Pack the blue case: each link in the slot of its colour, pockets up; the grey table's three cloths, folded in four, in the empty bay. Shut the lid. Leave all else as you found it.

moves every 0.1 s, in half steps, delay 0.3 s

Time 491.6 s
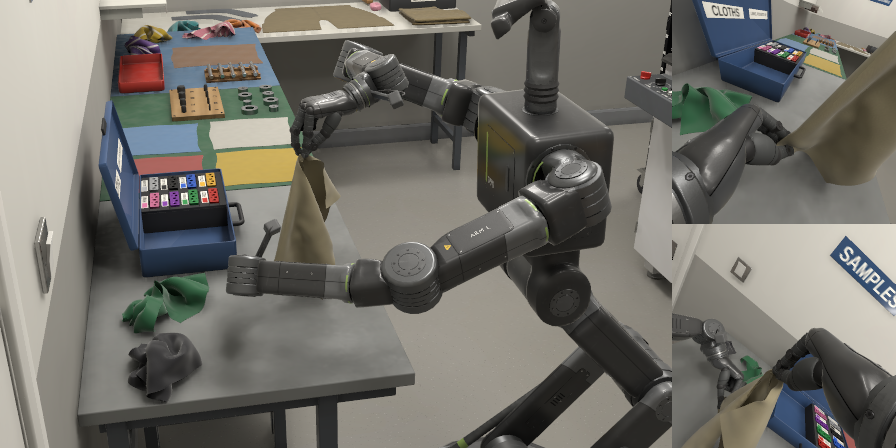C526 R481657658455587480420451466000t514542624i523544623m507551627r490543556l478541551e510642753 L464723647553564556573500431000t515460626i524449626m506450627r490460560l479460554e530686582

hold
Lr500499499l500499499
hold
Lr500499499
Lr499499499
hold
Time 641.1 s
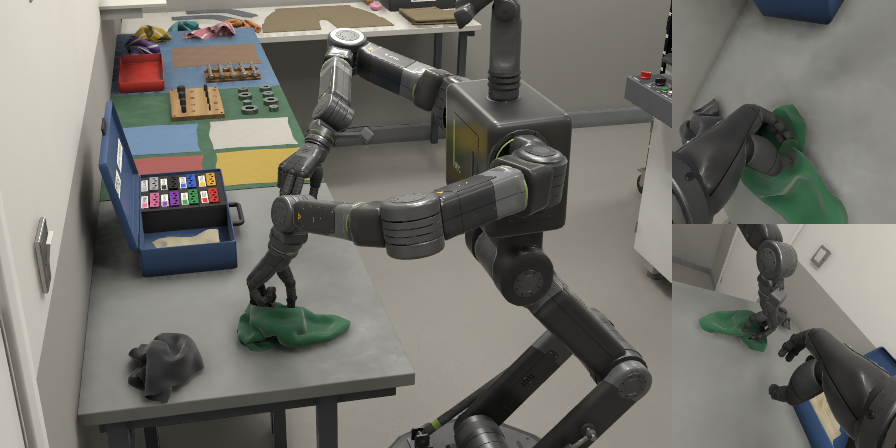C526 R478698678486597478447474419047t515516625i524578625m506578626r490540566l478539560e504643786 L469730631530595493593469478019t515471624i523437625m507436625r490460566l479461560e528656571

L504498500t500496500i500504500m500504500
Lt500496500i500504500m500505500
Lt500495500i500504500m500505500
Lt499495500i500505500m500505500
Lt499495500i500505500m500505500
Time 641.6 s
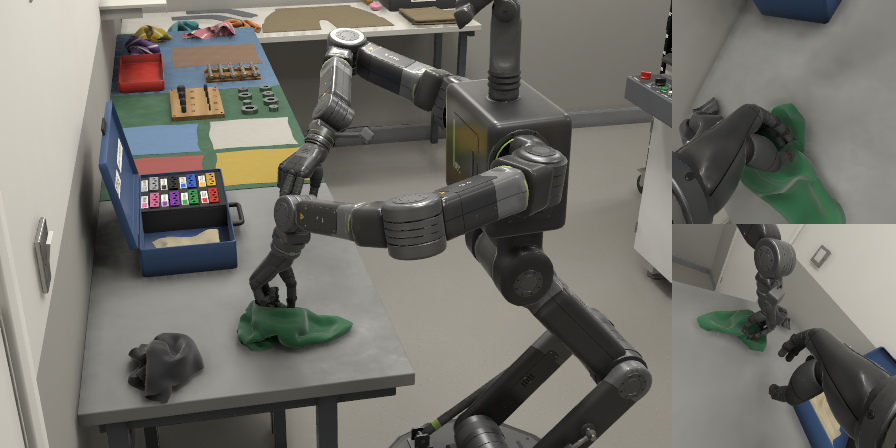C526 R478698678486597478447474419047t515516625i524578625m506578626r490540566l478539560e504643786 L470730631530595493593469478008t515465624i524443625m507442625r490460566l479461560e528656571

Lt500494500i500505500m500505500
Lt500492499i500506499m499506500
Lt500491497i499504498m499504498
Lt501481493i497509496m499509495r500500498l500500498
Lt502472489i496512495m499513492r500500497
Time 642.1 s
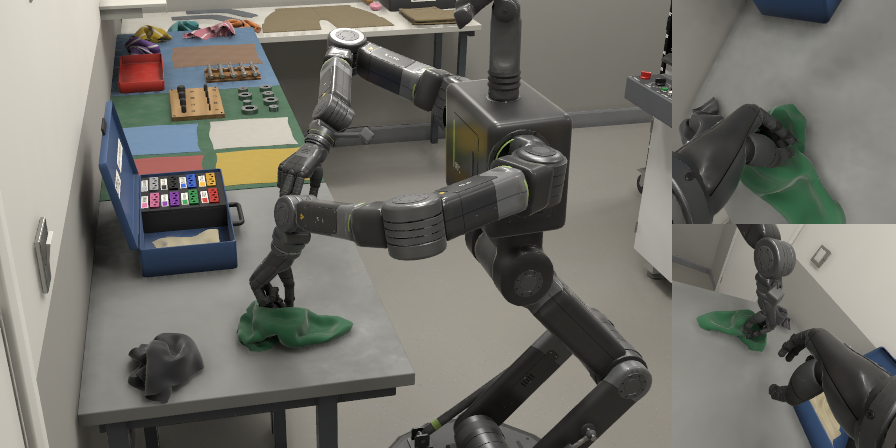C526 R478698678486597478447474419047t515516625i524578625m506578626r490540566l478539560e503643786 L470730631530595493593469478000t515463626i524447626m507447626r490460566l479461560e528656571

Lt503469488i496512495m498514492l501500497
Lr500500497
Lr500500497l501499498
Ll500500498
Lr500500497l500500498
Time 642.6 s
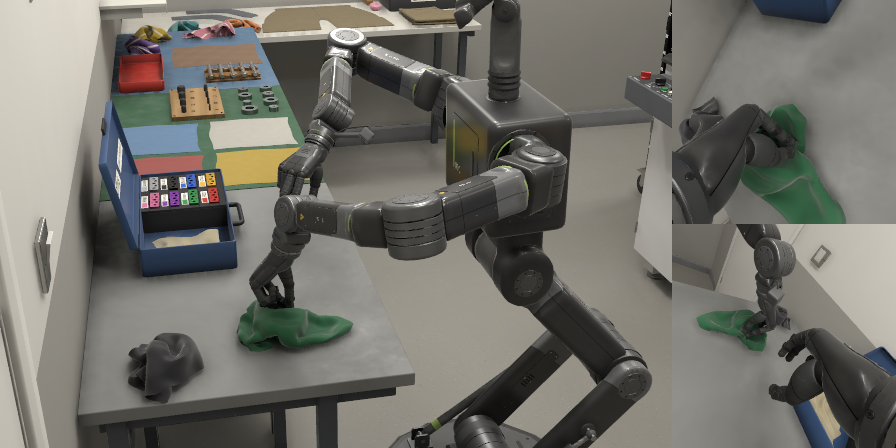C526 R478698678486597478447474419047t515516625i524578625m506578626r490540566l478539560e503643786 L470730631530595493593469478000t516463626i524451625m509448626r490460563l479461557e528656571

R502496500498502500500 L502494500l500500498
R502496500496502498500 L502488498500500502500r500499497l500499498
R500496502492506496500 L502480498502500504500l500499498
R498494504488508495500 L502474498502500504500l500499498
R496492504484510493500 L502468500502500506500r499499498
